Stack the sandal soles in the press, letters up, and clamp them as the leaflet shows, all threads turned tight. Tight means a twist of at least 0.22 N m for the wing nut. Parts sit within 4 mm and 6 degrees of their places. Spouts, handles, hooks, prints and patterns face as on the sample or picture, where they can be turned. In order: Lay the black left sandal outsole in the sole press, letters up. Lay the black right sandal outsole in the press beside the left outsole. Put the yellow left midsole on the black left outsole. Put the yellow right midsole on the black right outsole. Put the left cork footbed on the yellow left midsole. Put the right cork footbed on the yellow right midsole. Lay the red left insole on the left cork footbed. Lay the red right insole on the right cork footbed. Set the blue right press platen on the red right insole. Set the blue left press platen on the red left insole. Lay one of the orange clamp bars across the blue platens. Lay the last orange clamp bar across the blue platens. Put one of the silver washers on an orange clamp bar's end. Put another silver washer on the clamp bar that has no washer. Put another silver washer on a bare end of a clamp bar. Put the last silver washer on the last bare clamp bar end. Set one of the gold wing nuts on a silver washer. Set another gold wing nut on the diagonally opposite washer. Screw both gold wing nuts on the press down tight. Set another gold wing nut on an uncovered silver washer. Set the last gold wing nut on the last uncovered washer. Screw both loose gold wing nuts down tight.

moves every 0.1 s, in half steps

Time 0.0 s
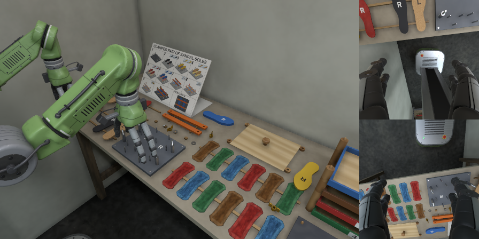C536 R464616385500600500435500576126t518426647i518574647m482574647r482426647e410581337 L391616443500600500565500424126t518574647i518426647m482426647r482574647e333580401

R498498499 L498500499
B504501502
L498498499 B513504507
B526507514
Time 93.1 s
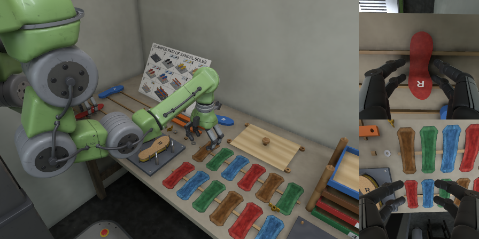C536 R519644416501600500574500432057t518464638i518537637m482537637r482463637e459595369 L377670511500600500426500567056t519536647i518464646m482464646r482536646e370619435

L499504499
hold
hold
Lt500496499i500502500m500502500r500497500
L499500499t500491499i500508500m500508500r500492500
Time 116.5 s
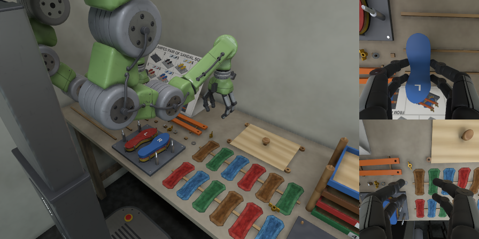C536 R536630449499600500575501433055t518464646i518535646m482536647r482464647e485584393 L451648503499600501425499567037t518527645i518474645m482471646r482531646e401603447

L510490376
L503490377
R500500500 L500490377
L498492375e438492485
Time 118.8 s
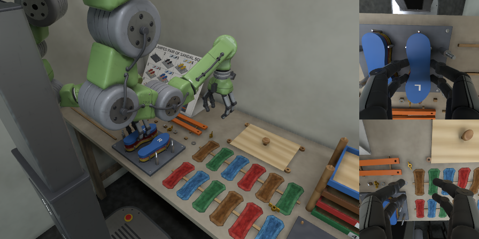C536 R536630449500600500575500433055t518464646i518535646m482536647r482464647e485584393 L452659448500600500426500567037t518527645i518474645m482471646r482531646e376606442

L499520499
L499514499
hold
hold
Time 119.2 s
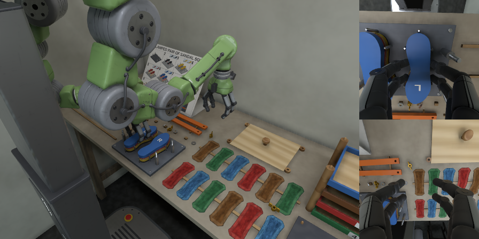C536 R536630449500600500575500433055t518464646i518535646m482536647r482464647e485584393 L452662448500600500426500567037t518527645i518474645m482471646r482531646e376606442

Lt500495499i500507498m500511497r500488497
L499498499t500498499i500502499m500504499r500496499
Lt500501500i500499500m500499500r500501500
Li500499500m500499500r500501500
L499496499t500502500i500498500m500498500r500502500
L500490500500502500500t500503500i500498500m500498500r500502500
L503474503t500505500i500494500m500495500r500505500
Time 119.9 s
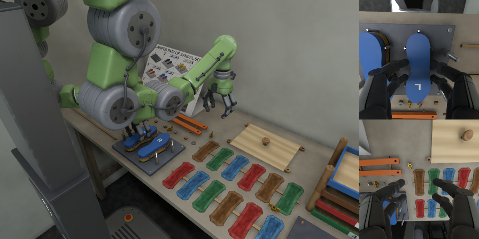C536 R536630449500600500575500433055t518464646i518535646m482536647r482464647e485584393 L452661448500600500426500567042t518529645i518472646m482468646r482533646e376606442

L514460509500508500500t500505501i500493501m500496500
L539464529500530500500t500505501r500502500
L565478546500554500500
L574492552500568500500i500498500
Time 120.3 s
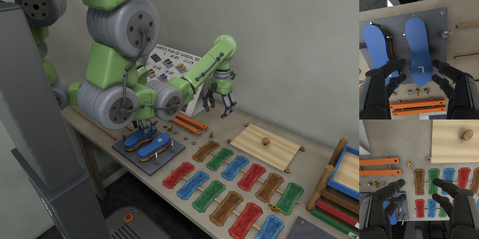C536 R536630449500600500575500433055t518464646i518535646m482536647r482464647e485584393 L460654454500600500442500582054t518535646i518465646m482465646r482536646e386606441

L569500551501572499500
L564502547501572499500
L561504544501572499500
L561504544501572499500
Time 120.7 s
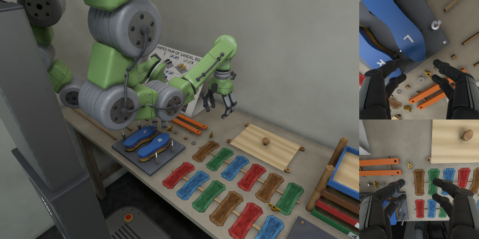C536 R536630449500600500575500433055t518464646i518535646m482536647r482464647e485584393 L475655464500600499492501600056t518536646i518464646m482464646r482536646e402605445

L561504544501572499500
L564504547501572499500
L567506550501572499500
L568514549501566499500
